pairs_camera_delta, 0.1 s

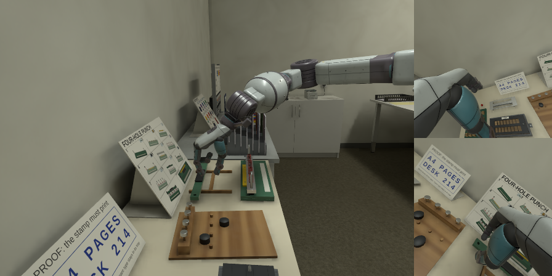R 7 114 922, 2 96 26, -100 3 -6, 16, tips 22 32 153, 23 82 154, 9 54 92. L 105 -216 358, 5 96 26, 98 -9 18, 119, tips 22 14 152, 30 -130 154, 6 -130 154. Camera 479, -4 -96 -26

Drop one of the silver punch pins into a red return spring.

R: position x=-24 y=+11 z=-37 rotation rx=+0.0 ry=-0.1 rz=+0.3 grip=+1 thumb thumb_x=+0 thumb_y=+1 thumb_z=+0 index index_x=+0 index_y=+2 index_z=+0 middle middle_x=+0 middle_y=+0 middle_z=+1 | L: position x=+0 y=+0 z=+0 rotation rx=+0.1 ry=+0.0 rz=+0.0
